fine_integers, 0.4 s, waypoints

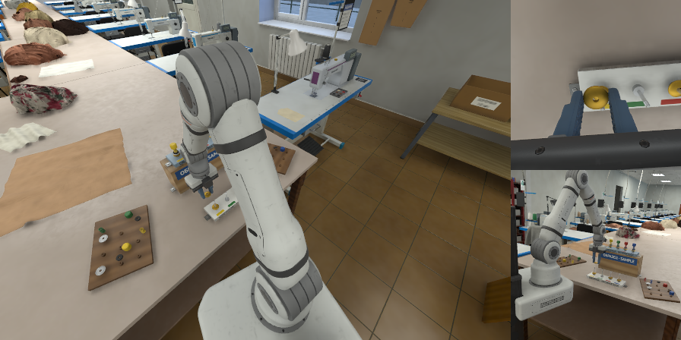R 493 76 108, 0 1 -100, 30 -95 -1, 28. Base. Camera -6 113 730, 61 -32 -73, -46 -89 0
49261,7575,10764,-30995,-4763,43,2839,0,0,0

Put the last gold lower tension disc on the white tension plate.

48479,170,9394,-31052,-4763,50,1596,23,0,0
